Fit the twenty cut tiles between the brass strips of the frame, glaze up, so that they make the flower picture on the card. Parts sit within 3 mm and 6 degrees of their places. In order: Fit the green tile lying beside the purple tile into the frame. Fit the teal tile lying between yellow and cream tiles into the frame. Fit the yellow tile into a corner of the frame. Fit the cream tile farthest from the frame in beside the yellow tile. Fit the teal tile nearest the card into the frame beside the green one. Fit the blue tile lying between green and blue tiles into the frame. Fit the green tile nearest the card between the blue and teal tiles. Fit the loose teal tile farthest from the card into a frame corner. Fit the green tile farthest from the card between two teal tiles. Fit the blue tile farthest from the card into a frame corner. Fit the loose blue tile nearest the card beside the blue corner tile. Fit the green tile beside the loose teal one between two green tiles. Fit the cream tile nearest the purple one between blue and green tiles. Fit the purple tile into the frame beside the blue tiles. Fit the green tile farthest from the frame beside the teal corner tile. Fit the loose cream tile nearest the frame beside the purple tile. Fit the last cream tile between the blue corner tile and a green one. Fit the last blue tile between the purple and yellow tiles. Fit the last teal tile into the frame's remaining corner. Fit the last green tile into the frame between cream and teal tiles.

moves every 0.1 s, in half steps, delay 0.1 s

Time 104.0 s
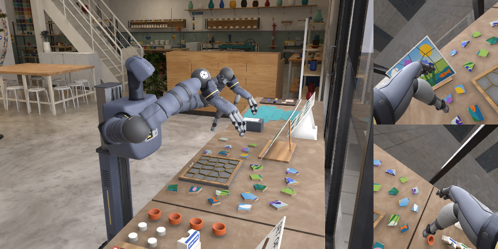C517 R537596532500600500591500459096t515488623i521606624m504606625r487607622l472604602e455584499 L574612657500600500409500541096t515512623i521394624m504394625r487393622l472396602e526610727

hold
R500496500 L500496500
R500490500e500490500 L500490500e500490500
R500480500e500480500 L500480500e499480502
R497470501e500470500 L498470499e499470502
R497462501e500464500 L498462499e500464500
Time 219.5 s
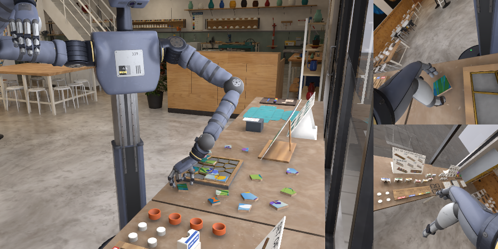C517 R388517486500600500535500406096t515488623i521606624m504606625r487607622l472604602e319515536 L492670565500600500599500515064t515492624i524414625m507414625r490460566l478461560e553570613

L502514501
L500506500
hold
hold
Lt500495500i500504500m500504500
Lt500487500i500512500m500512500
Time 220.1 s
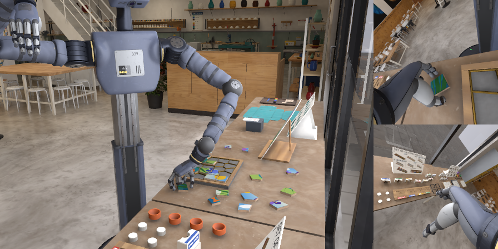C517 R388517486500600500535500406096t515488623i521606624m504606625r487607622l472604602e319515536 L492672565500600500599500515062t515491624i524415625m507415625r490460566l478461560e552572613

Li500512500m500512500
Lt500489500i500511500m500512500
Lt500498500i500501500m500501500
Lt501495499i499502499m499501499r500500497l501499498
Li499501499
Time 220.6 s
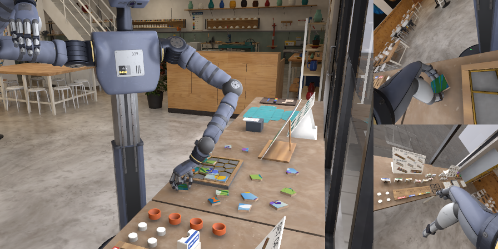C517 R388517486500600500535500406096t515488623i521606624m504606625r487607622l472604602e319515536 L492672565500600500599500515041t515481625i524426626m507426625r490460566l478461559e552572613

Lt500493499i500505499m500504499r500500497l501500497
Lr500500497l500500498
Lr500500497l500500498
Lr500500497l500500498
L500496500i499503500r500499497l500499498
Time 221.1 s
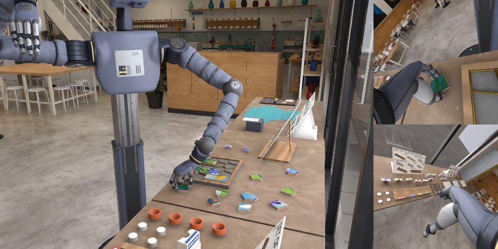C517 R388517486500600500535500406096t515488623i521606624m504606625r487607622l472604602e319515536 L492672565500600500599500515039t515481624i524426625m507426625r490460560l479461555e552572613

L503480503
L514460509500496500500
L536450524500484500500r499499499l500499498
L559450538500474500500
L575462550500466500500
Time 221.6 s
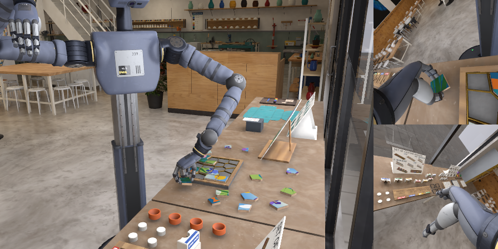C517 R388517486500600500535500406096t515488623i521606624m504606625r487607622l472604602e319515536 L497664568500600500597500522039t515480624i523426625m507426625r490458558l478459553e556567617

L583478558500462500500
L587490559500460500500
L589498560500458500500
L590504558500458500500
L587510559500460500500
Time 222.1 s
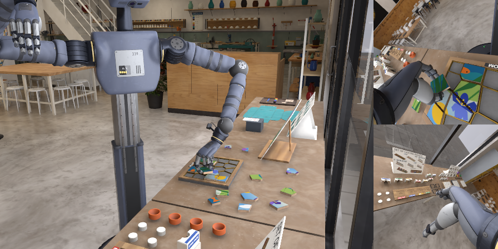C517 R388517486500600500535500406096t515488623i521606624m504606625r487607622l472604602e319515536 L520660584500600500583500556039t515480624i523426625m507426625r490458558l478459552e562553640

L587512559500460500500
L585510560500458500500
L580510561500456500500
L573508558500456500500
L563506556500456500500
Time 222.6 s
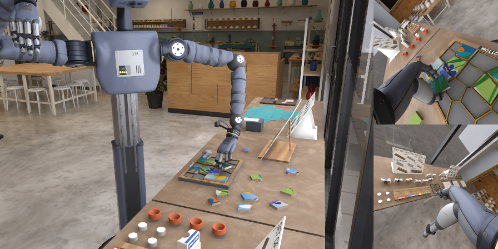C517 R388517486500600500535500406096t515488623i521606624m504606625r487607622l472604602e319515536 L545662601500600500551500586039t515480624i523426625m507426625r490458558l478459552e561545658

L551506554500456500500
L537504551500458500500
L522500544500460500500
L504496537500464500500e498484512
L487496531501466498500e499484508
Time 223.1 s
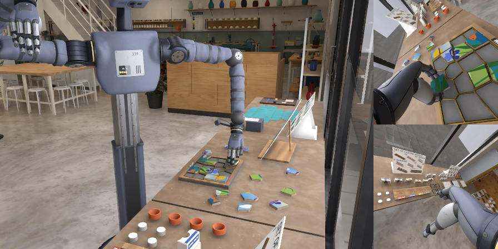C517 R388517486500600500535500406096t515488623i521606624m504606625r487607622l472604602e319515536 L553663614499600500516500599039t515480624i523426625m507426625r490458558l478459552e559540663

L472494524501466498500
L460492522500466500500
L449492518500460500500
L441494517501452498500
L436498513501446498500e482530527
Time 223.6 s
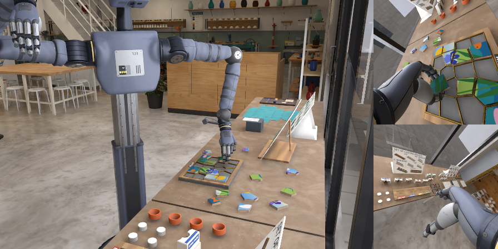C517 R388517486500600500535500406096t515488623i521606624m504606625r487607622l472604602e319515536 L543661619499600499484501599039t515480624i523426625m507426625r490458558l478459552e559539665

L433500508502442501500
L432502501502440501500
L430504498502440501500
L432506493500440500500
L435508492501440498500
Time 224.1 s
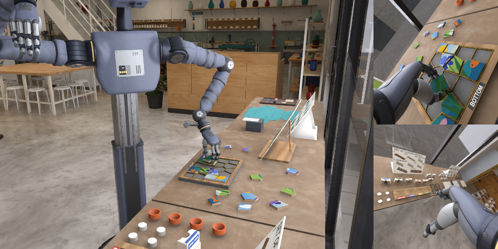C517 R388517486500600500535500406096t515488623i521606624m504606625r487607622l472604602e319515536 L525661620500600500435500576039t515480624i523426625m507426625r490458558l478459552e550552676

L441508492501446498500
L452506491500456500500e416570533
L466506494500468500500
L477506498500478500500
L490504499
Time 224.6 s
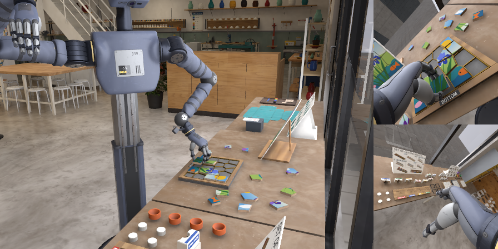C517 R388517486500600500535500406096t515488623i521606624m504606625r487607622l472604602e319515536 L512663618500600500409500542039t515480624i523426625m507426625r490458558l478459552e529572685

L498502499
L501500498500500500500
L500500500
hold
hold
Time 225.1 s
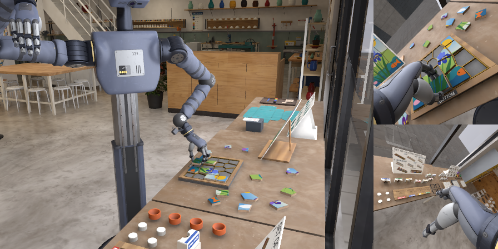C517 R388517486500600500535500406096t515488623i521606624m504606625r487607622l472604602e319515536 L511664618500600500408500540039t515480624i523426625m507426625r490458558l478459552e526574686

hold
hold
L502502501500498500500
L503506503500496500500
L501514503
L499518502
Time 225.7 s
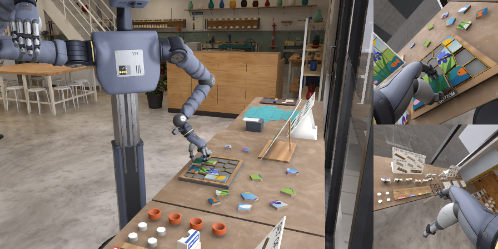C517 R388517486500600500535500406096t515488623i521606624m504606625r487607622l472604602e319515536 L512665618500600500408500538039t515480624i523426625m507426625r490458558l478459552e525575686

L500516500
L500510500
L500504500
hold
hold
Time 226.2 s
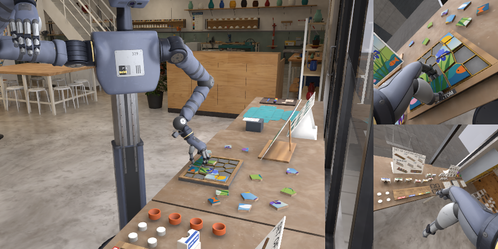C517 R388517486500600500535500406096t515488623i521606624m504606625r487607622l472604602e319515536 L512668618500600500408500538039t515480624i523426625m507426625r490458558l478459552e524576685

Lt500497500i500502500m500501500
Lt499500500i500501500m500501500
Lt500501500i500498500m500499500
Lt500503500i500497500m500497500
Lt500503500i500496500m500496500
Lr500500502l500500502
